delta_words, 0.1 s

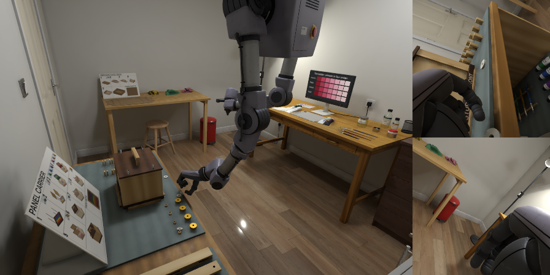R 156 438 1478, 5 95 32, 7 -32 94, 12, tips 15 34 124, 22 60 125, 5 61 126, -11 40 66, -27 38 60. L -97 648 879, -51 83 -23, 68 22 -70, 13, tips 16 -27 108, 23 -66 109, 5 -44 74, -11 -40 66, -27 -38 60. Base. Camera 669, 1 39 92, 100 -2 0

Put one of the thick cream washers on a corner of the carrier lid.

R right 0 open 1t500500500i500500500m500499500r500500499l500500500 L left 7 down 10 near 3 tipnear 1 tipright 1 open 1t500500500i500500500m500500499r500500500l500501500 B500500500
